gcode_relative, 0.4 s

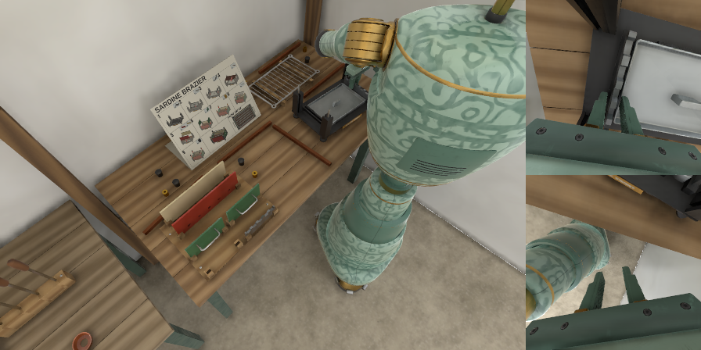R 265 30 910, -1 1 -100, 100 0 -1, 31. L 476 204 875, 0 -1 -100, -78 62 -1, 22. Base. Camera -704 311 1912, 50 15 -85, 24 -97 -4

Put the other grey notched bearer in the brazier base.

T1 G91 G1 X0.1 Y-0.9 Z25.9
T2 G91 G1 X0.5 Y1.6 Z42.0 A0.2 B0.4 C-6.5 S24.8
